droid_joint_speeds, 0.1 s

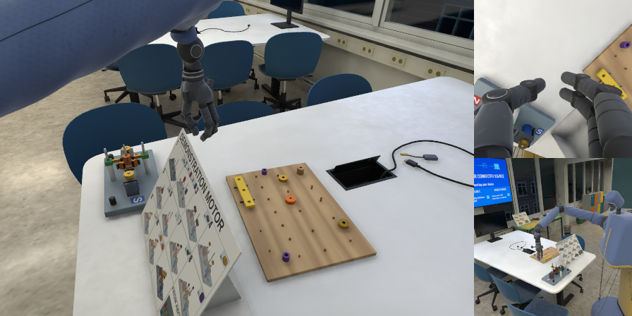R joints 110 24 -122 91 -69 17 -110, 841 -144 144, -1 -5 -100, -9 -99 5, 24, tips 0 -24 176, 15 23 178, -15 22 178. Torso joints 619. Base. Camera 123 -710 650, 71 42 -56, 51 -86 -1

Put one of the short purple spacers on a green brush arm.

[-0.05, 0.11, -0.21, -0.26, 0.11, 0.03, -0.20, 0.84, 0.000, 0.000, 0.000, 0.000, 0.000, 0.000, 0.000, 0.000, 0.000, 0.010, 0.000, 0.000, 0.00]
